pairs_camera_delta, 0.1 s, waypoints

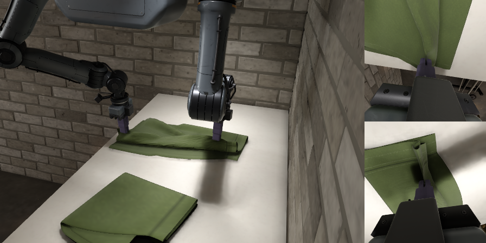R 133 58 1281, -7 94 34, -40 28 -87, 2. L -230 30 1323, 3 84 55, -40 51 -76, 2. Base. Camera 658, 3 -90 -43

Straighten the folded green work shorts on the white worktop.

R: position x=-1 y=-3 z=-5 rotation rx=+5.5 ry=+1.2 rz=-2.1 grip=-2 | L: position x=-2 y=-3 z=-8 rotation rx=+2.0 ry=+0.4 rz=-0.8 grip=-2 | base forward=+0 left=+0 turn_left=+0.0
